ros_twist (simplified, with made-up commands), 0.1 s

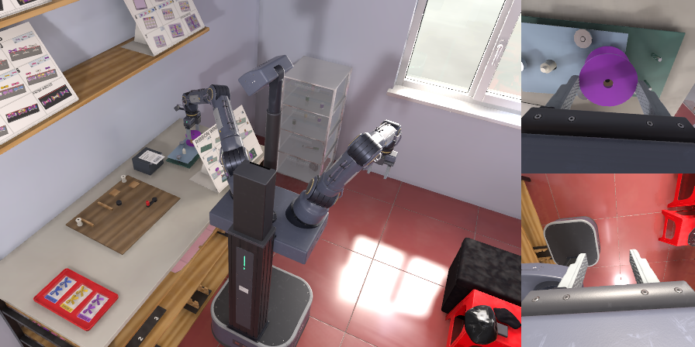R 296 -365 306, 0 0 -100, -1 -100 0, 62. L 383 666 102, 1 0 -100, 100 8 1, 84. Base. Camera -1192 -511 1441, 69 33 -64, 46 -89 4

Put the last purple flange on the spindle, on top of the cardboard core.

right_twist: {linear: {x: 0.000, y: 0.000, z: 0.000}, angular: {x: 0.00, y: 0.00, z: 0.00}}
right_gripper: {position: 0.062}
left_twist: {linear: {x: -0.001, y: -0.001, z: -0.020}, angular: {x: 0.00, y: 0.00, z: 0.00}}
left_gripper: {position: 0.070}
cmd_vel: {linear: {x: 0.000, y: 0.000}, angular: {z: 0.00}}
